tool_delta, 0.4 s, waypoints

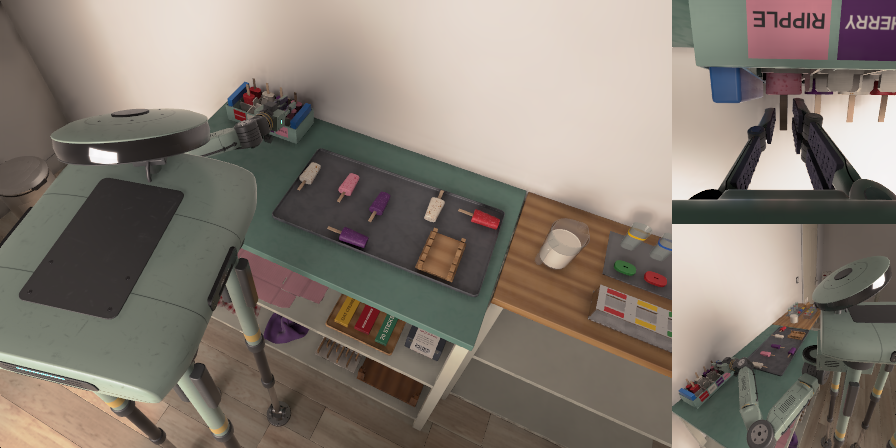R -147 1012 1284, 40 25 88, -91 1 42, 21. Base. Camera 1124, 1 79 61, 100 -2 0

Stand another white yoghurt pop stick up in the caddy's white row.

R495492475500506501500 B500500500
